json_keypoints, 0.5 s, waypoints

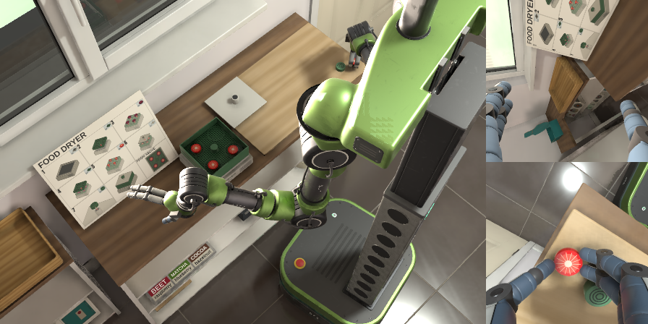R 361 -523 28, 0 0 -100, -43 90 0, 29, tips 0 -23 145, 12 23 146, -12 22 146. L 466 488 320, 78 32 -54, -54 -9 -83, 126, tips 0 75 145, 12 -74 147, -12 -74 147. Camera -195 824 1763, 32 -37 -87, -80 -59 -5
{"right": {"points": [361.2, -522.7, 148.4, 371.6, -544.8, 28.4, 350.9, -500.9, 28.4], "thumb": [0.0, -22.9, 145.0], "index": [11.5, 23.1, 146.2], "middle": [-11.5, 22.4, 146.2]}, "left": {"points": [373.4, 448.8, 385.3, 426.7, 480.9, 259.4, 506.2, 494.6, 381.3], "thumb": [0.0, 75.2, 145.4], "index": [11.5, -74.1, 146.5], "middle": [-11.5, -74.1, 146.5]}}

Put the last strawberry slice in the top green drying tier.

{"right": {"points": [370.0, -495.5, 177.2, 377.0, -510.4, 57.2, 363.1, -481.0, 57.2], "thumb": [0.0, -18.4, 144.0], "index": [11.5, 19.3, 145.3], "middle": [-11.5, 18.0, 145.2]}, "left": {"points": [373.8, 448.5, 385.5, 427.1, 480.6, 259.5, 506.5, 494.3, 381.4]}}
